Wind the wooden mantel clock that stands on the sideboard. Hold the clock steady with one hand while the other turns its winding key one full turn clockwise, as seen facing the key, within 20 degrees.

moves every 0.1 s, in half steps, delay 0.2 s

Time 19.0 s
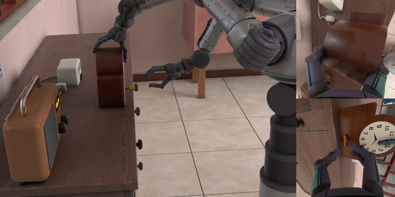C522 R498622585407534486466406495019t500485596i508515597m492515597e572565602 L466598582452586517588546515083t500556591i508460597m492460597e535546552

R482514495e494524496 Lt500499500i500500501m500500501
R472520494e494538498 L500500504504502494500t500501500i500499500
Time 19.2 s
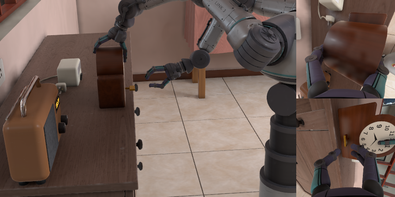C522 R498623585407534486466406495019t500485596i508515597m492515597e572566602 L467598582452586517588546516083t500556591i508460597m492459597e535546552

R462522495500502500500e494550496 L500496502509506487500m500501500
R454518495e491554491 L500490498515510479500t500501500i500501500m500501500
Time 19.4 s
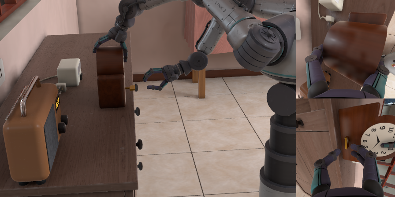C522 R495625584407534486466406495019t500485596i508515597m492515597e571570602 L467598583453587518588544515083t500558590i508457597m492457597e535546551

R454508497 L502484494518512471500t500500501i500500501
R466502498 L501484492518512469500t500502500i500496501m500496501
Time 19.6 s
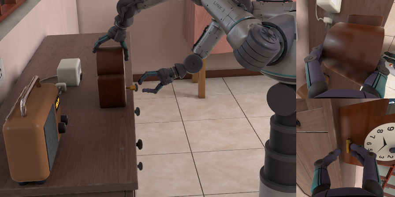C522 R490627583407534487466406495019t500485596i508515597m492515597e570576601 L467598583460588524592537514083t500559590i508458597m492457597e532545548

R478500499 L503488492518514469500t500501500i500490498m500490498
L504492494516512475500t500501499i500488495m500488496
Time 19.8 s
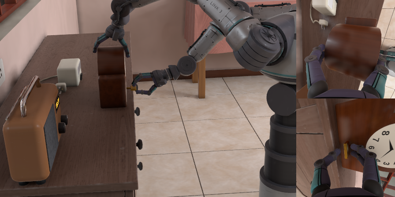C522 R486627583407534487466406495019t500485596i508515597m492515597e569579599 L468596582471590532596526513083t500561590i508456598m492456597e528544544

R496500500 L504496494513508481500t500501499i500489495m500490495
Lt500499500i500493496m500493496
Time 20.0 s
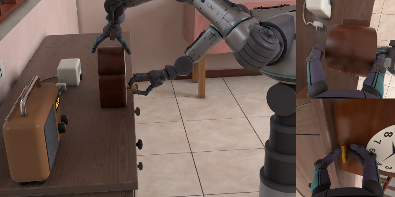C522 R485627583407534487466406495019t500485596i508515597m492515597e569580598 L468595582482590539598516509083t500561589i508449596m492449596e524544540

Lt500498501
Lt500497502
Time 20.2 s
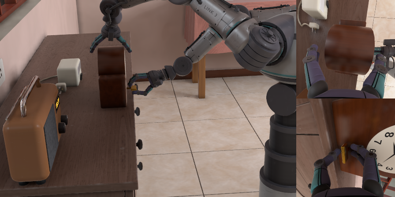C522 R485627583407534487466406495019t500485596i508515597m492515597e569581598 L468595581486590541599512508083t500562589i508443593m492444593e523544539

Li500499499
hold
R506500502
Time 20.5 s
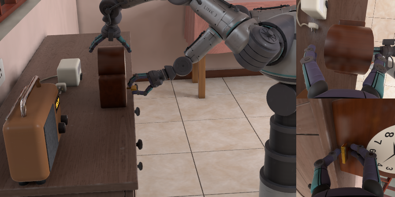C522 R485627583407534487466406495019t500485596i508515597m492515597e569581598 L469595581486590541599512508083t500559590i508442592m492442592e523544539

R510500503
hold
R504500500
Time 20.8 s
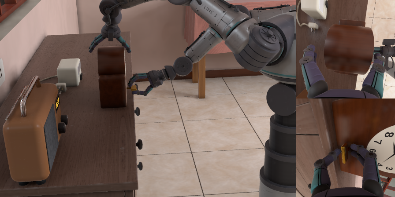C522 R485627583407534487466406495019t500485596i508515597m492515597e569580598 L469595581486590541599512508083t500559591i508442592m492442592e523544539

hold
hold
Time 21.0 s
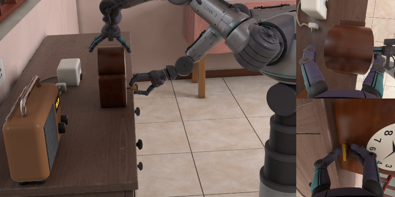C522 R486627584407534487466406495019t500485596i508515597m492515597e569580599 L469595581486590541599512508083t500559591i508442592m492442592e523544539

R500500500498502500500i500497500m500497500 Lt500498501i500502501m500502501
Rt500504501i500494500m500494500 Lt500494503i500505503m500506503
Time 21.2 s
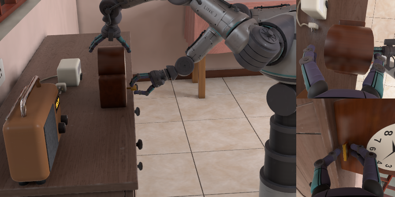C522 R486627583407534487466406495019t500485596i508515597m492515597e569579599 L469595581486590541599512508083t500559591i508442592m492442592e523544539

R500498500496500498500
R500498500496500498500t500505500i500494499m500494499 Lt500496503i500505503m500504503
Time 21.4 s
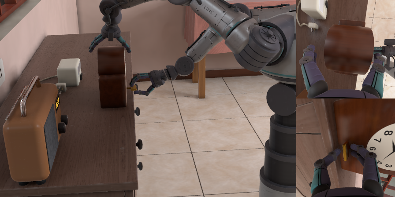C522 R486627583407534488466406496017t500485596i508513597m492513597e569579599 L469595581486590541599512508083t500558591i508443592m492443592e523544539

R500500500496502500500t500506500i500494500m500494500 Lt500497502i500505503m500503502
Rt500506500i500494500m500498500 Lt500497502i500505502m500504502
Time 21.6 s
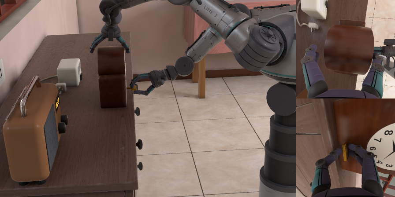C522 R486627584407534487466406498011t500488596i508510597m492510597e570579599 L469595581486590541599512508083t500554593i508446594m492447594e523544539

R502500498496502500500t500505500i500500499m500499500 Lt500501499i500505502m500506502
R500500500494502498500t500502500i500497499m500496499 Li500504501
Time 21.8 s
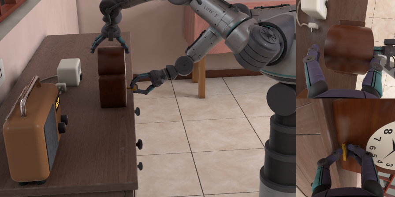C522 R486627584407534487466406499007t500490596i508508597m492509597e569580599 L469595581486590541599512508083t500553594i508448595m492447595e523544539

R500500500482506497500t500511494i500488495m500488495 Lt500502499i500506501m500504501
R500500500464512496500t500520486i500480490m500480489 Li500505500m500505500
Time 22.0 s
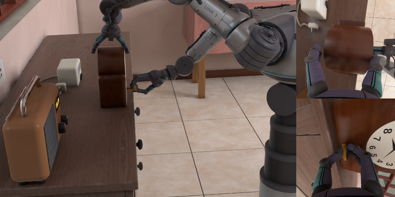C522 R486627583407534487466406500005t500492597i508508598m492509598e570580599 L469595581486590541599512508083t500553594i508451596m492451596e523544539

R500502500439522492500t500525480i500477486m500476485 Li500504500m500505500
R502502500417530489500i500479487 Li500504500m500504500
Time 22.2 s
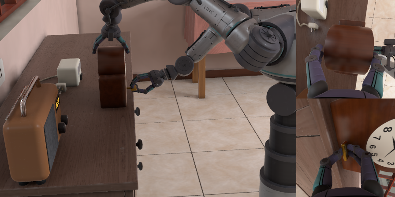C522 R486627583407534487465406506004t500493597i508507597m492509598e570580600 L469595581486590541599512508083t500554593i508454597m492453597e523544539

R502502500405536488500i500481488m500474485 Li500504500m500504500
R502502500401536487500i500481489 Li500504500m500504500
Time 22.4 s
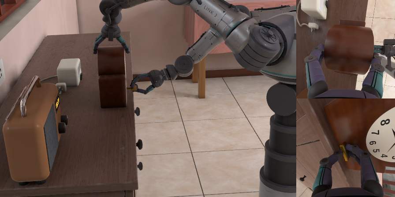C522 R486627583407534487464411527002t500494596i508505597m492509597e571582601 L469595581486590541599512508083t500555593i508457597m492457597e523544539

R502502500401536487500m500474484 Li500499500m500504500
R502502500403536486500 Lt500489505i500503501
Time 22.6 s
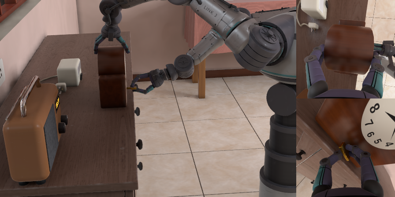C522 R486627583407534488467433566002t500494596i508505596m492510598e572586604 L468595581486590541599512508083t500555593i508459597m492459597e523544539

R502502500403536486500i500482490m500472482 Lt500476507i500513501m500513501
R502502502401536487500t500523482i500483491m500473484 L500498500t500465506i500523500m500522500
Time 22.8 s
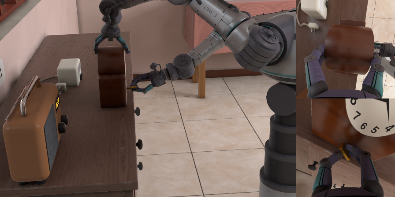C522 R486627583407534487472454584002t500494596i508505596m492511598e573588604 L468595581486590541599512508083t500555593i508460597m492460597e523544539

R500502502401536487500m500471481 Lt500463504i500526499m500526499
R500502502401536487500 Li500527499m500527499
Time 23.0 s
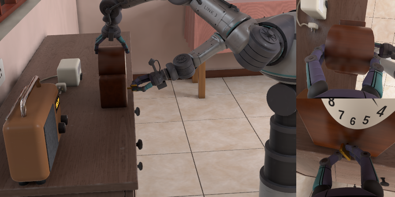C522 R486627583407534487485496599002t500494595i508504596m492510598e575592605 L469595581486590541599511508078t500551595i508461597m492461597e523544539

R500504502401536487500i500485492 Lt500468503i500528498m500528498
R500504502401536487500 L496500502500500500500
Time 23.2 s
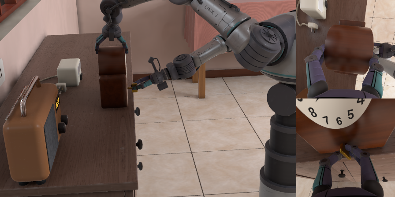C522 R486627583407534487498531595001t500494595i508503596m492510598e576595606 L469595581486590541599511508076t500548596i508461597m492461597e523544539

R498504502401536487500
R498504502403536486500
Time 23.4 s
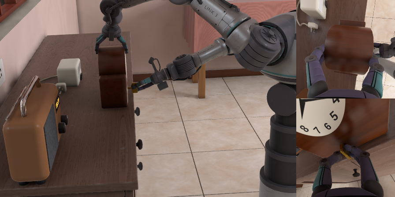C522 R486627583407534487511562578001t500494595i508503596m492510598e577598605 L469595581486590541599511508076t500548596i508461597m492461597e523544539

R500504502403538486500
R500504502405536486500
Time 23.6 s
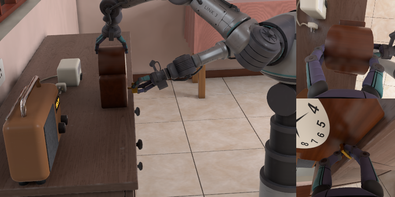C522 R486627583407534487520579557001t500494595i508503596m492510598e577599605 L469595581487590541599511508076t500548596i508461597m492461597e523544539

R500504502423528489500t500522484 L496500502
R500504502447518493500
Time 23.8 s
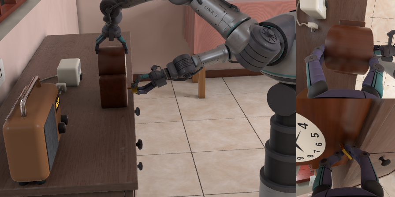C522 R486627583407534487532594515000t500495594i508503596m492510598e579604603 L469595581486590541599511508076t500548596i508461597m492461597e523544539

R500504502472510496500
hold
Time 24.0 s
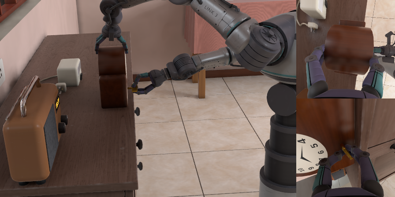C522 R486627583407534487535594494000t500495594i508504596m492510598e579605603 L469595581486590541599511508076t500548596i508461597m492461597e523544539

Rt500521486m500471480
Lt500469504m500528498
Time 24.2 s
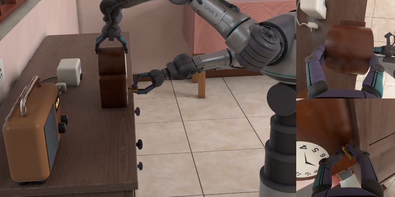C522 R486627583407534487536592481000t500495594i508504597m492510598e580606602 L469595581486590541599511508076t500548596i508461597m492461597e523544539

R498504502502500498500t500517490i500488493m500477487
R498504502510496499500t500506497i500496498m500491497
R500504502518494501500t500499500i500501500m500501500
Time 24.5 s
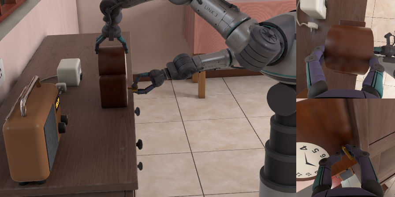C522 R486627583407534487536591481000t500495594i508504597m492510598e579606602 L469595581486590541599511508076t500548596i508461597m492461597e523544539

R502504502520494503500
R506504502516494501500i500501500m500501500
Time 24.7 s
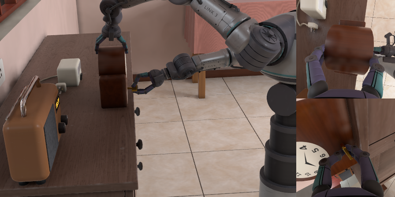C522 R486627583407534487536592484001t500495594i508504597m492510598e579606602 L469595581486590541599511508076t500548596i508461597m492461597e523544539

R516502501516494501500t500500499m500502500
R528502502520492501500t500499500i500503500m500504500e525516520
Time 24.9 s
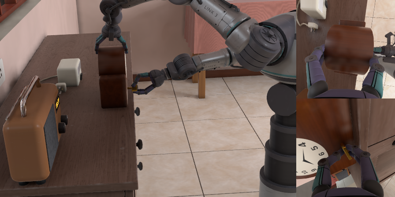C522 R486627583407534487535593491004t500492595i508505597m492511598e580606603 L469595581486590541599511508076t500548596i508461597m492461597e523544539

R534502502526490502500t500495500i500508500m500506499e530516524 Lt500470504i500528498m500529498
R532502502532488504500t500493500i500509500m500504499
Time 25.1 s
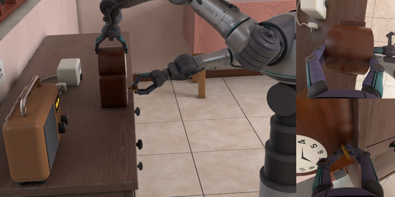C522 R489627583407534487534594499007t500490595i508506597m492512598e582607605 L469595581486590541599511508076t500548596i508461597m492461597e523544539

R520500501547484507500m500502499
R506500500559478508500t500497501m500500499
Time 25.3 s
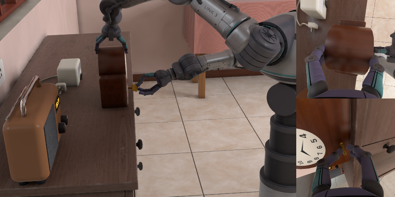C522 R492627583407534487534594507011t500489595i508508597m492514598e584608607 L469595581487590541599511508076t500548596i508461597m492461597e523544539

R500500500573472507500t500500501
R500500500585468510500m500499500
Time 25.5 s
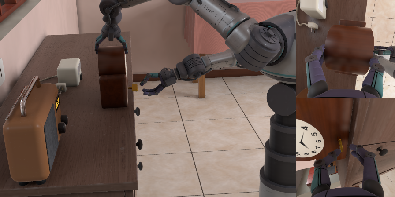C522 R494627584407534487530592524019t500484595i508513597m492516597e585608609 L469595581487590541599511508076t500549595i508461597m492461597e523544539

R500500502593466512500
R498500502593466512500
